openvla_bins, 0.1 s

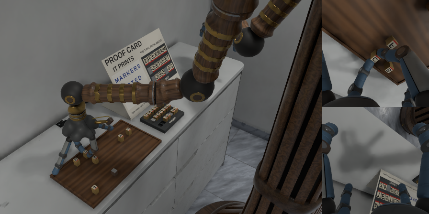R 291 -339 1566, 0 78 62, -74 41 -53, 195, tips 0 -110 179, 109 0 179, 0 109 179, -109 0 179. L -297 174 1210, -1 78 62, 81 37 -46, 18, tips 0 19 179, 146 0 158, 0 -18 179, -143 0 160. Camera 1826, 1 -78 -62

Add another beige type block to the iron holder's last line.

128 128 128 128 128 128 255 128 128 128 128 128 128 128 128 128 128 128 128 128 128 128 128 128 128 20 128 128 128 126 128 130 128 128 128 130 128 129
